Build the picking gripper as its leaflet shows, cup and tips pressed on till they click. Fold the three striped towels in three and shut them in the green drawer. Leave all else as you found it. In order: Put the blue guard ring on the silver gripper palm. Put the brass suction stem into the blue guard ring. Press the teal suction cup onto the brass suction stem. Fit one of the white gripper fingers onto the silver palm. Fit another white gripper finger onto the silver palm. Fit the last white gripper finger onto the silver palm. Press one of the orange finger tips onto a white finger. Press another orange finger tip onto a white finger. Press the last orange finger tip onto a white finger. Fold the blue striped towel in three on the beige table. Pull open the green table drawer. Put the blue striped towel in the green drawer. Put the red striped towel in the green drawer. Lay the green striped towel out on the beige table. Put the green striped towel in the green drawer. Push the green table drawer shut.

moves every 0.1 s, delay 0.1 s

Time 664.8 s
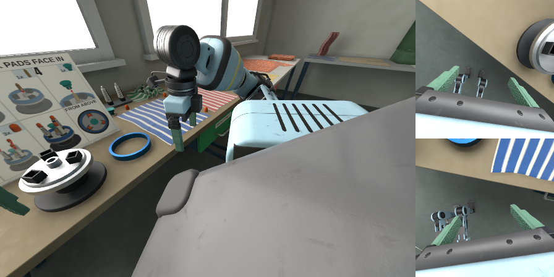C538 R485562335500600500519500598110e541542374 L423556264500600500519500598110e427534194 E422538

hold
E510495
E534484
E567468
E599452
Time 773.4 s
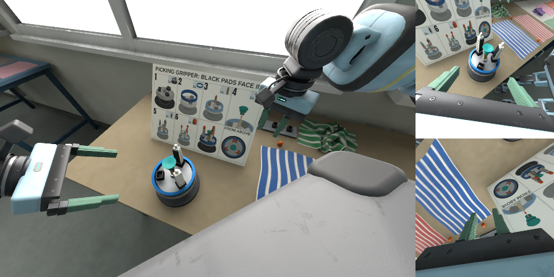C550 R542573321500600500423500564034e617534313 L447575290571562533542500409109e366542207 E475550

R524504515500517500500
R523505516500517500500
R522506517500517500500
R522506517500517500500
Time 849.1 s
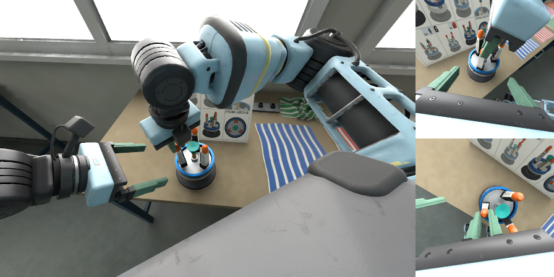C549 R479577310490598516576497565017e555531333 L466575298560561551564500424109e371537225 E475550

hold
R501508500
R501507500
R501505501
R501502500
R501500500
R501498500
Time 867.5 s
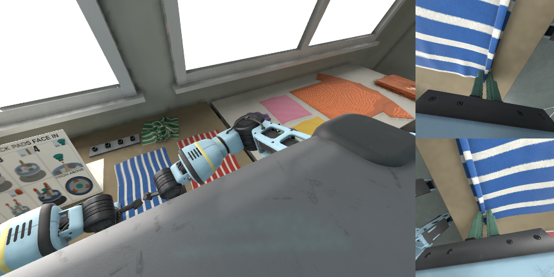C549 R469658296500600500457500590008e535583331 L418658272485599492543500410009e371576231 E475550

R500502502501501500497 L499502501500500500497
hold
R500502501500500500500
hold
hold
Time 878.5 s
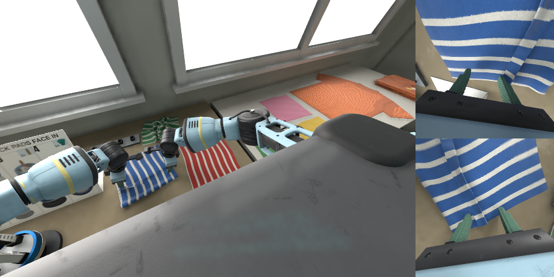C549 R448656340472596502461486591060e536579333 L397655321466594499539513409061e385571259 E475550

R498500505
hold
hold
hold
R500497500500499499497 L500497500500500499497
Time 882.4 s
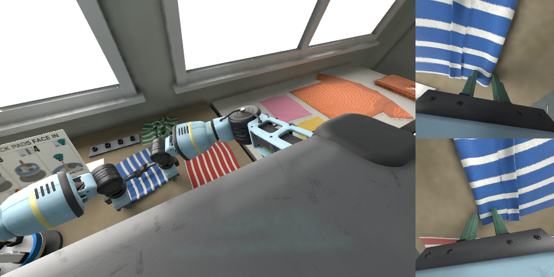C550 R457658325500600500442500582031e529576332 L414658296487599494559503419032e376575244 E475550

L500501500
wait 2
R501502500 L500501500
R501502500500500500495 L500502500500500500494
R500502501 L499502501
R499502502499500499493 L499502501500500500493
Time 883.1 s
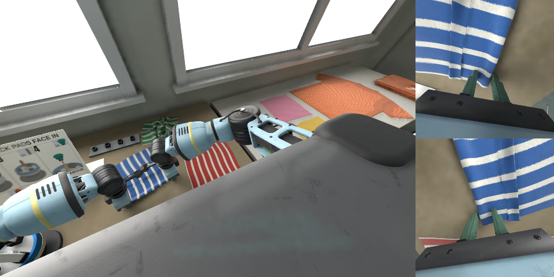C549 R457658326499600501442499582026e529576332 L414658296487599495559503419026e376575244 E475550

R499502502 L498502502
R499502502500500500493 L498502502499500500493
R499502503 L498502503
R499502502500500500496 L498502502500500500496
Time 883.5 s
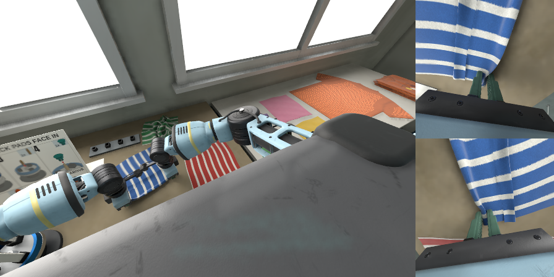C549 R456658326500600500442500582012e528576332 L413658297487599494559503419013e376575244 E475550

R499502503 L498502502
R499502502500500500497 L498502501500500500497
hold
R500502501 L499502501499500500497
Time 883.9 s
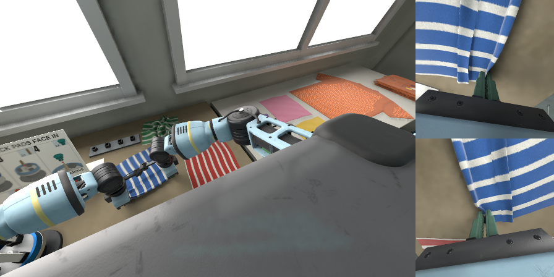C549 R456658327500600500442499582007e528576332 L413658298487599495559503419003e376575244 E475550

hold
R500502501499500500497
L499502500500500500504
R501503501500500499500
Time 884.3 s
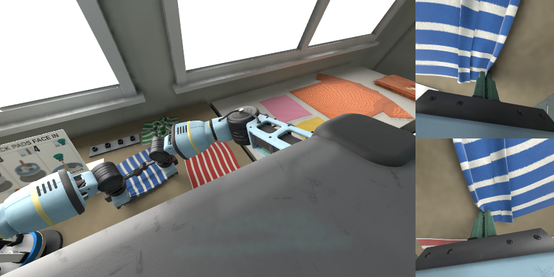C549 R455658327499600500442500582003e528576332 L413658298488599494559502419003e376575245 E475550

hold
R501503501500500499497
hold
hold
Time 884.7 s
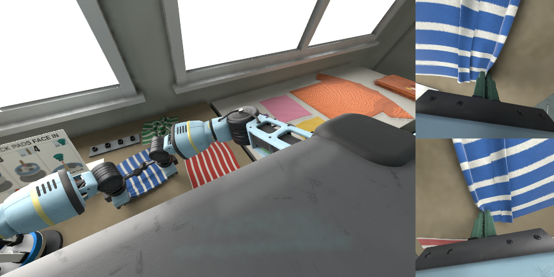C549 R455658327500600500442500581003e528576332 L413658298488599494559503419003e376575244 E475550

R501500500500501500504 L499499500
R502496500 L498496501500501500500
R501491500500501500500 L498490502500502500500
R501485500500502499500 L499484502500502500500
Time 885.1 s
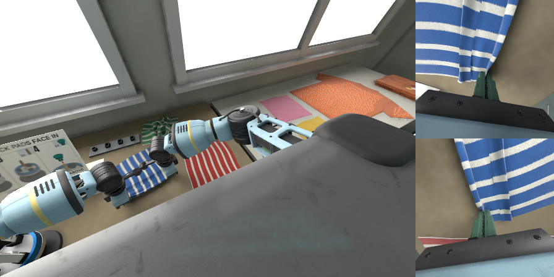C550 R456657327499600500443500582003e529576332 L412657298488599494558502419003e376575244 E475550

R501479499500503500500 L500479502499503500500
R502475498500504501500 L500476503499504500500e496485503
R503474498499504501500 L500474504499504500500
R504474499499504501500 L500474504499504500500
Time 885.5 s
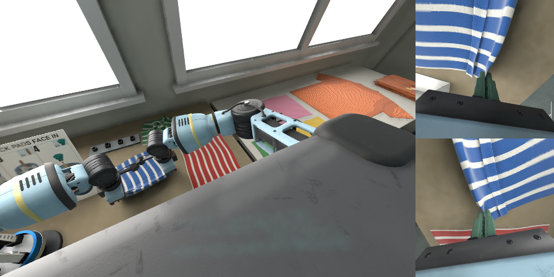C550 R456647326499600500447499585003e531572334 L412647299487599494554502416003e374570244 E475550

R503475498499504501500e507485507 L500474504499504500500
R503475498499504501500 L500475504499505500500
R504474498499504501500 L501475504499505500500
R504475498499504501500 L501475504499504500500
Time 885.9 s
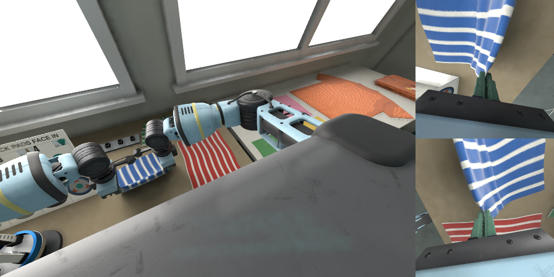C549 R458635326497600499452499588003e534566337 L412635301487599494548501412003e373564245 E475550

R503478499499503501500 L500478504500504500500
R502483498499503501500 L500483503500503499500
R501489499 L500488502499502499500
R501493500 L500492501499501500500
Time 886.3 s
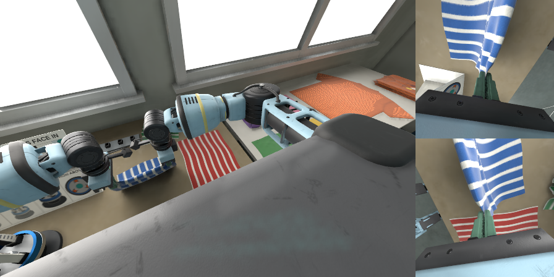C549 R459626325495600498457500590003e537562339 L412626303488599495544500410003e372560246 E475550

R501496500
R500499500500501500500
hold
hold
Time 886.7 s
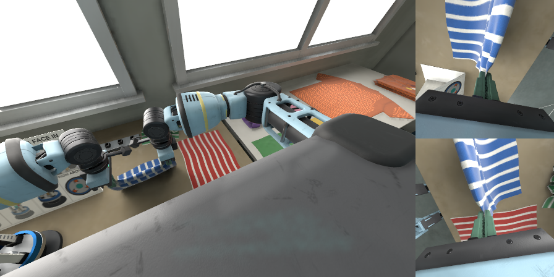C550 R460625325495600498457500590003e538561340 L412625303488599494543500410003e372559246 E475550

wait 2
R501502498 L501502499
R501504497 L502504497501501501500
R502507495502500501500 L502507495502501501500
R503510493503500502500 L503510493503500501500
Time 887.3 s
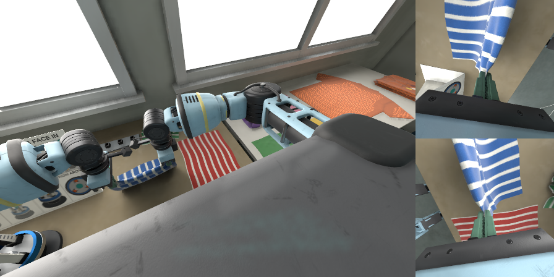C550 R460626324495600498457500590003e538561339 L413626302487599495543501410003e372559246 E475550

R504513491503500502500 L504513491503500501500
R505515490503500501500 L504515490503501501500e498504495
R505516490504500501500 L505516489504501502500
R505516490504500502500e502505499 L505516489504501502500
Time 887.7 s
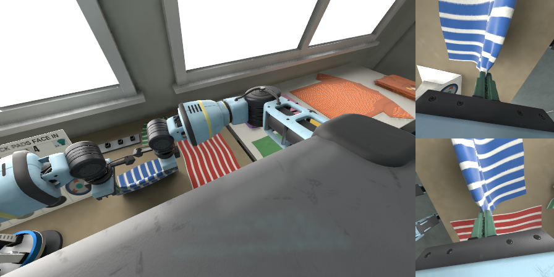C549 R462631321493600503457494590003e539564339 L415631298485599499542505409003e372562244 E475550

R505515489504501502500 L505515489504501501500
R505515489504501502500 L505515490504500502500
R505516488504500502500 L505516489504500502500
R505515489505500503500 L505514489505501502500
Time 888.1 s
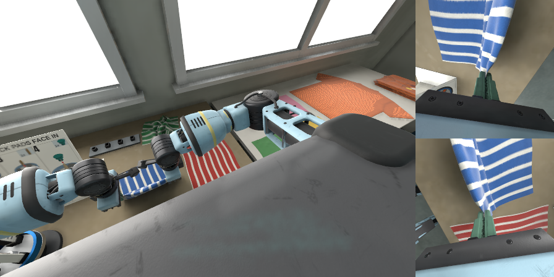C549 R464638316490599509458487590003e540567339 L417638294482598505541512410003e371565241 E475550

R505514489506500503500 L506514488506501503500
R506514488507500503500 L506514488507501503500
R506513488507501503500 L505513488507501503500
R505514488506501503500 L505514488506501503500
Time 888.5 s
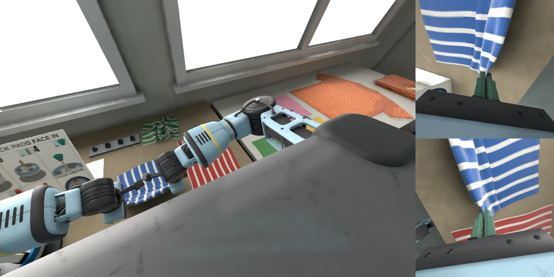C550 R466645311485597518459478588003e540572337 L419645289478597514539522411003e371570238 E475550

R505513488506500503500 L506513489506501503500
R506513487507500502500 L506513488507501503500
R506512487508501503500 L506512487508501503500
R506511487508501504500 L505511486508501504500
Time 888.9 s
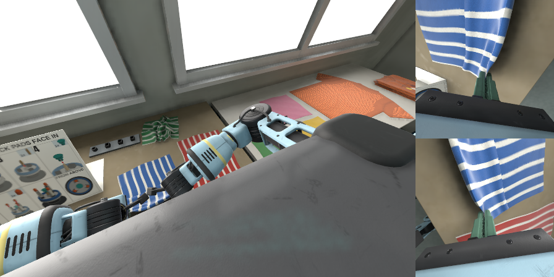C550 R469650306482594527461467586003e539577335 L422650283474594524536532413003e372575235 E475550

R506508488508500503500 L505508488507501504500
R505506490507500503500 L505505490506501503500
R503504493505500502500e495505496 L504504493505501502500
R502502495503500501500e495502498 L502503496504501501500
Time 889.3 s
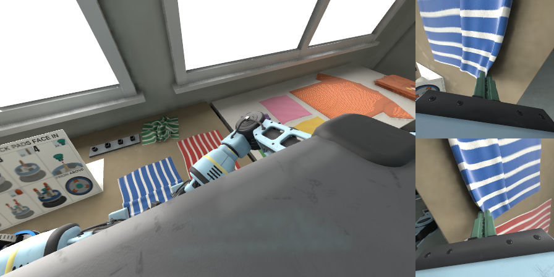C549 R471654301477589538464456582003e537583331 L424654278470589534533543416003e373581232 E475550

R501501498 L501501498
hold
L500500500
hold
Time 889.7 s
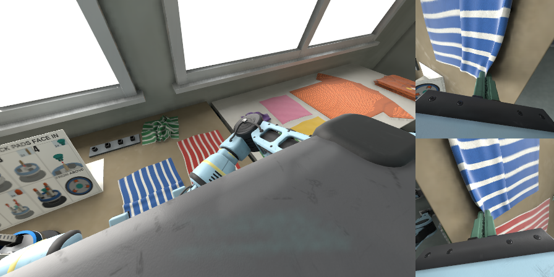C550 R472655299476588540464453581003e536584331 L425655277469587538532547417003e374582231 E475550

R500500500
hold
R500500499500500500514 L500500500500500500515
L501500499500500500513
R501500498500500500516 L501499498500500500518
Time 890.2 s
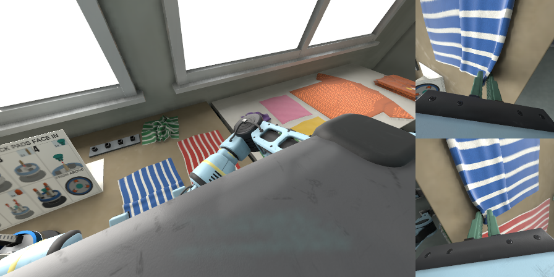C550 R472655299476588540464453581016e536584331 L425655277469587538532547417017e374582231 E475550

R502499497 L501499497
R502498497 L501498497500500500509
R501498497 L502498496
R500499497
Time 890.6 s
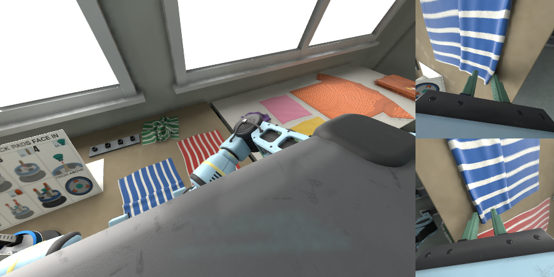C550 R473654298476588541464453581027e536584331 L426654275469587538532547417030e374582231 E475550

hold
R500500500500500500503
hold
hold
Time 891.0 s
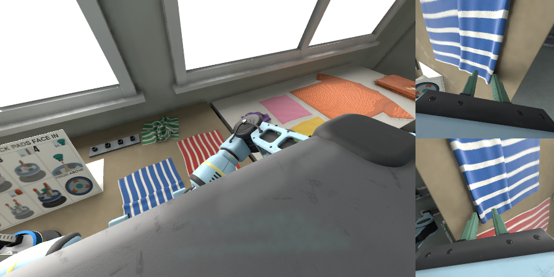C550 R473654297476588540464453581030e535584330 L426654275469587538532547417030e374582230 E475550

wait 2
R501496499499500500500 L500497499499500500500
R501492497498500500500 L501493497498499499500e499494504
R501488497497500499500 L502488497497499499500
R501486499495500497497 L501485498495499498497
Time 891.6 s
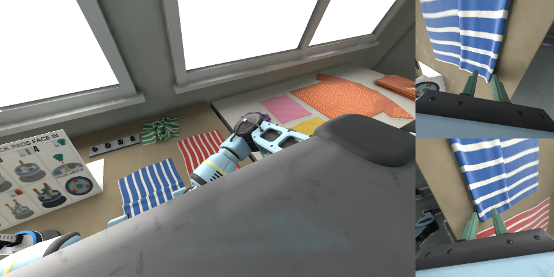C550 R473652297476589539464454581030e536583331 L426653274469588536532545417030e373581231 E475550

R497486508493500496500 L495486506493499498500
R492489517493500496500 L490489515492498498500
R488492524492499497500 L487492523492497498500
R486493528492499497497 L485493527492497498497
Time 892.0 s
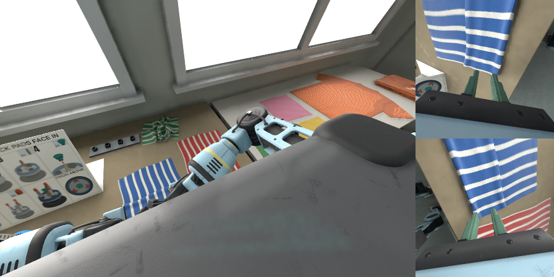C549 R471647300481593531462464585027e538578334 L424647277471592527535536414027e371576233 E475550

R486493530492500497500e503483507 L484493527492497498500
R486493529492500496500 L484494527492497498500
R486493529492499496500 L484494527492497498500
R486495529492499497500 L484495527492497498500
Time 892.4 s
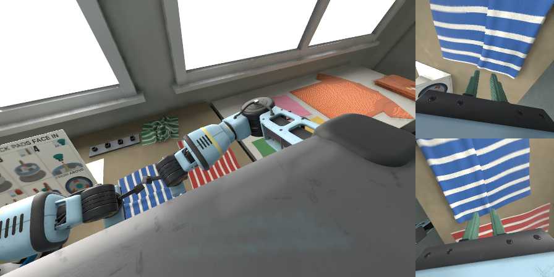C549 R465644313486597519460477588024e539572337 L417644289474595514541524412024e371570238 E475550

R487499529493500497500 L484498527493497499500
R486502529494500498497 L483501527494497499497e507494517
R486505530495500498500 L483505527494497499500
R486507530496500498500 L483507527495497499500
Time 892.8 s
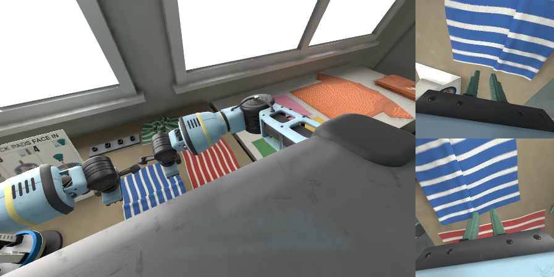C550 R459643325490599508458489590024e537569337 L410643301476597502545513412021e374567245 E475550

R487508528496500498500 L483508526496497499500
R487508528496500498500 L483508525496497499500
R489507524497500499500 L486507521497498500500
R491505518498500499500 L490506517498498500500
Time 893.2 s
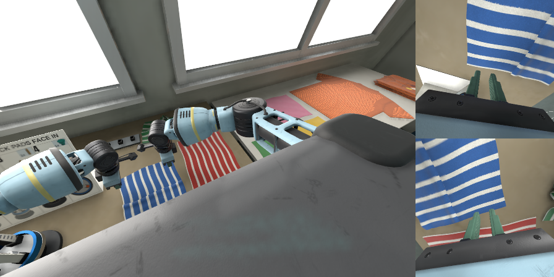C549 R452646338494600501458497591021e530571334 L402646312478597493550505413021e379568252 E475550

R494503513498500499500 L493503512498499500500
R496502508 L495502507499499500500
R498501504 L497501504
L499500501500500500500
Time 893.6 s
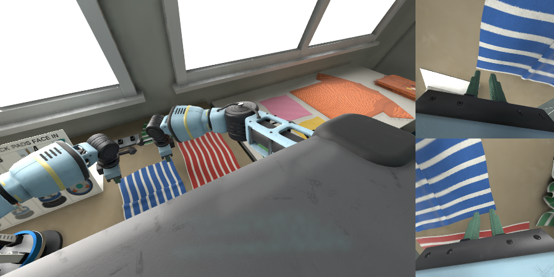C550 R449648344495600498458500591021e525572332 L398648318478597490552503414021e382569256 E475550

R500500500
hold
hold
R500502501 L500502501
R499503501500499499500 L499505501500501500500
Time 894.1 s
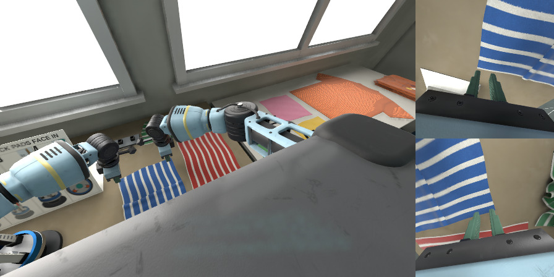C550 R449648345495600498458500591021e525572332 L398648318478597490552503414021e383569257 E475550

R499505502 L498508502500502499500
R498507503501499498500 L498510503501502498500
R498510504501499497500 L498513503501501498500
R498511504501499497500 L498515502500501498500
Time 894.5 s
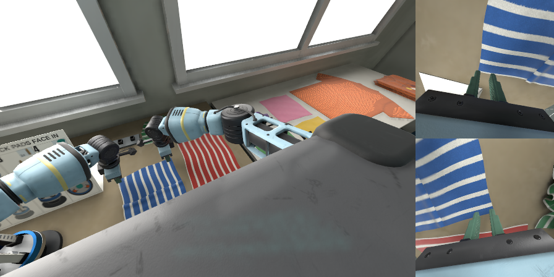C550 R448651346497600499456500590021e522573330 L397652319480598491550502413021e383571257 E475550

R499512503 L498513502
R499512502501500499500 L499511501
R500510502 L500509500
R500509500 L500506500
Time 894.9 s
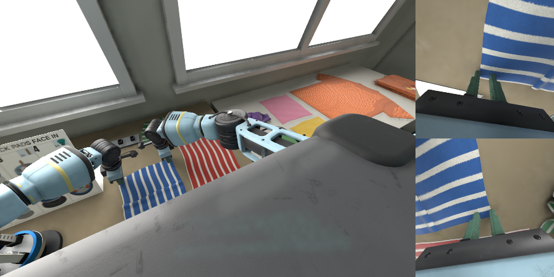C550 R448656347500600500456500590021e518575327 L397658320481598491549501413021e385574257 E475550

R500507500
R500505500
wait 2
R500502501
R500502501500500500494 L500503500500501500495
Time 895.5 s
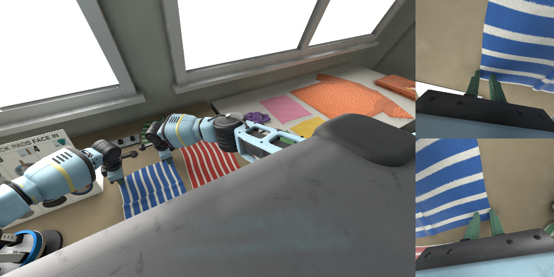C549 R448658347500600500456500590021e517577326 L396658320481598491549501413021e385575258 E475550

R500502500 L501503499
R500502499500500500496 L501503498500500500495
R501502499
R501502499500500500496e501497502 L500503498500500500497
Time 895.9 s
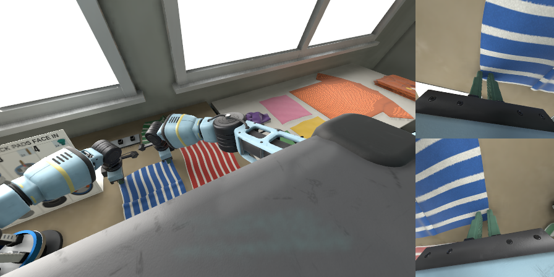C549 R448658347500600500456500590012e517577326 L397658320481598491549501413012e385575257 E475550

R501502499 L501503497
R501503499500500500497 L500503497500500500497
L500503497
R501502499 L500503498500500500497
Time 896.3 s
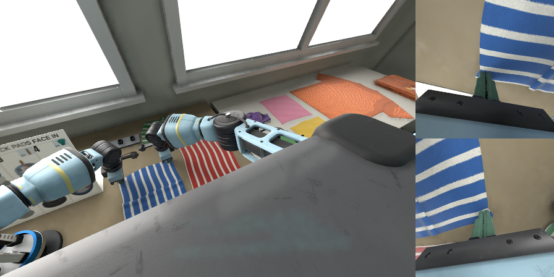C549 R448658346500600500456500590000e517576326 L397658319481598492549502413001e385575257 E475550

L500503498
hold
hold
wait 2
R501501500500500500506 L499501499499500500514
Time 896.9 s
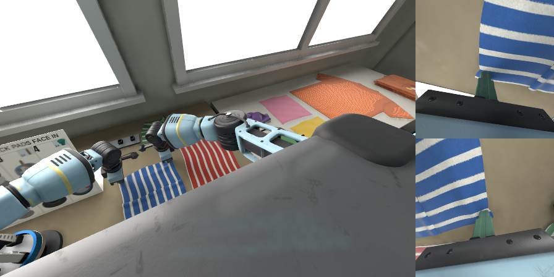C549 R448658346500600500456500590000e518576326 L397658319481598492548502413000e384575256 E475550

R500499500500500500512 L499499499499500500512
R499496503 L498496502e500495503
R498494504500500500511 L497494505500500500511
R497494506 L497494507
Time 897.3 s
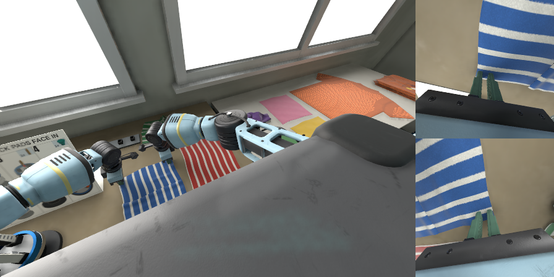C550 R448658346500600500456500590012e518576327 L397657319481598491549501413012e384574257 E475550

R497496507500500500505 L498497506500500500512
R497497506 L498497505
R499498504 L498498504
hold
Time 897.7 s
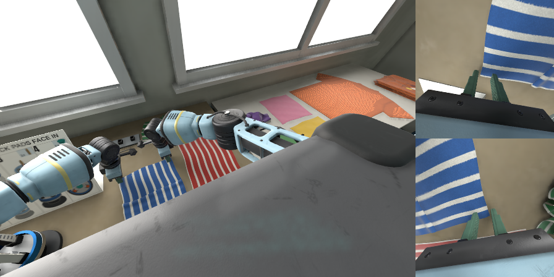C550 R447655349500600500456500590028e516575326 L396655322481598492549502413028e385573258 E475550

R500500501
hold
hold
hold
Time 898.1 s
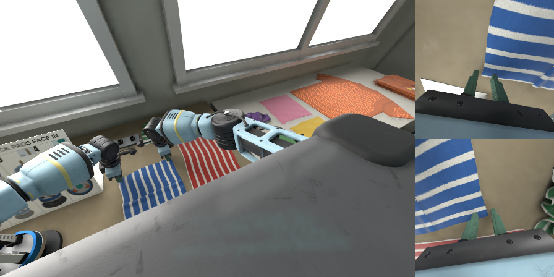C550 R447655350500600500456500590028e516574326 L395655322481598492548502413028e385572259 E475550

R500502500 L500502500499499500500
R500503500499500499500 L499503501
R499504501 L499504502499500499500
R499505502499500500500 L499505503499500499500
R499506501499500500500 L499506502
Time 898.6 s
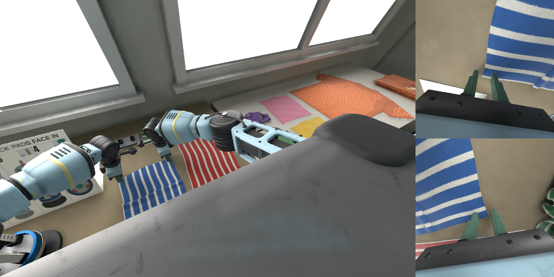C550 R446656350501600499455501590028e514575324 L395656323482598490549501413028e386573259 E475550

R500507500 L500506501
R500506500 L500505500
R500504501 L500504500
hold
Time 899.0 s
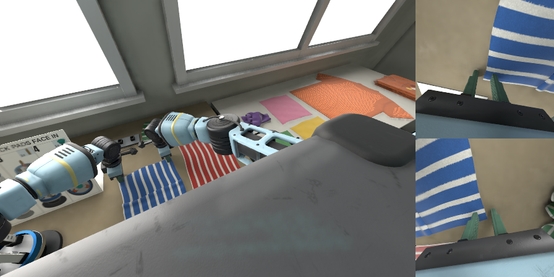C550 R446658351501600498456502590028e512576322 L395658323482598490549500413028e388574260 E475550

hold
R501502500500500500496 L501503499500500500495
R501502499500500500493 L501503498
R501502499500500500495 L501503498500500500493
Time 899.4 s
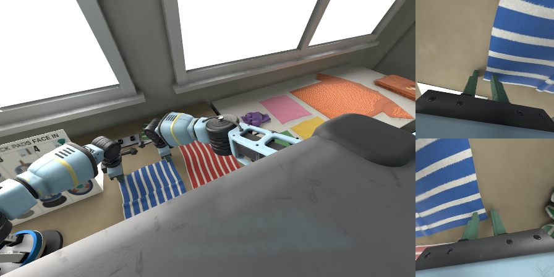C549 R446658351501600498455502589024e512576322 L395658324482598490549500413027e388574261 E475550

R501502498500500500494 L501503498500500500493
R501502498 L501503498500500500495
R501502499501500500494 L500503497500500500494
R501502498 L500503497
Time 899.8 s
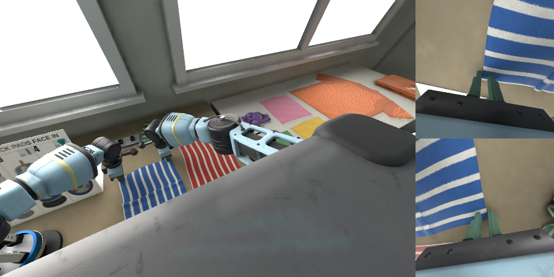C549 R446658350501600498455502589015e513576323 L395658323482598490549500413015e387574260 E475550

R502502498500500500497 L500503497500500500496
R502502498 L501503497
R501502498500500500497 L501503497499500500497
hold
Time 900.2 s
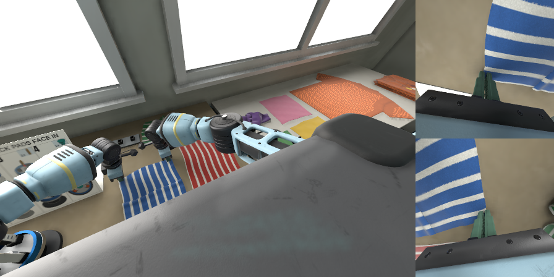C549 R447658349500600499455501589003e514576324 L396658322482598490549500413004e387574259 E475550

hold
L500503499500500500500
hold
hold
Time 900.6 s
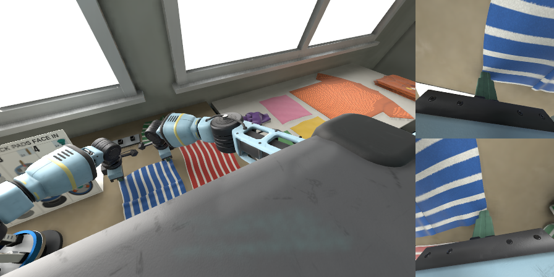C549 R447658348500600499455501589000e515576325 L396658322482598490549500413000e387574259 E475550

R501498500500500500514 L500499499500500500514
R501493500500500500510 L500494499500500500510
R500485501501501500500 L499486500501500501500
R501479500502501501500 L500479500
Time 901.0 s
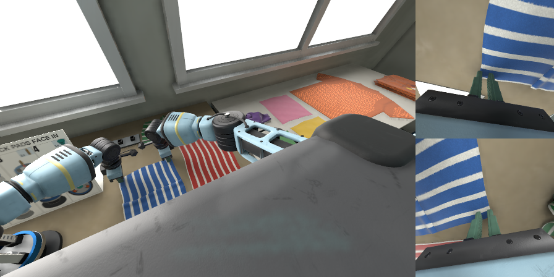C550 R448656348500600499455501590010e516576325 L396656321482598490549500413010e386574258 E475550

R505473500503500502505 L501474499501501499503
R508468499505500502511e523479519 L503469499501502498507e489482495
R510465499506500503500e525476519 L504465498501502498500e489480495
R512464499507500503505 L505463497500501497504e490482494
